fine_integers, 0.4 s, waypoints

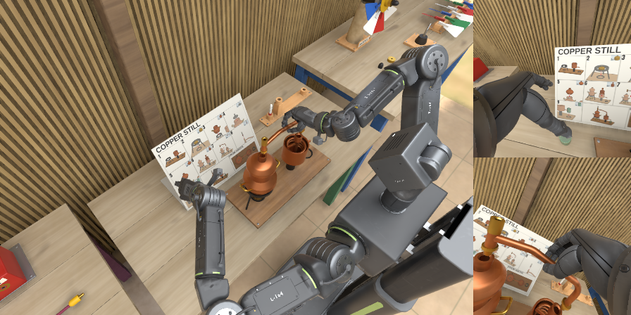R 432 -25 351, 43 21 -88, 90 -10 42, 10, tips 12 27 104, 19 49 105, 5 49 105, -8 36 47, -18 35 43. L 520 303 243, 26 -46 -85, -86 -51 0, 81, tips 12 10 103, 20 -88 105, 5 -89 105, -8 -34 56, -18 -33 50. Base. Camera 69 536 1099, 42 -39 -82, -68 -73 0
43250,-2482,35130,21101,19949,7112,954,1201,2656,10389,1912,4883,10491,537,4857,10518,-840,3584,4723,-1835,3550,4296,52026,30262,24278,24137,-13810,6876,8060,1236,1010,10298,2008,-8846,10455,490,-8898,10522,-834,-3360,5571,-1804,-3251,5037,0,0,0

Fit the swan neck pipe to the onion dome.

43229,-2362,34373,21163,19933,7380,0,1247,3862,9994,1912,4482,10391,437,4057,10118,-858,3525,4688,-1807,3554,4299,52045,30233,24279,24146,-13820,6871,8000,1238,1096,10252,2014,-8864,10475,487,-8957,10519,-837,-3369,5509,-1785,-3246,5043,1,15,0
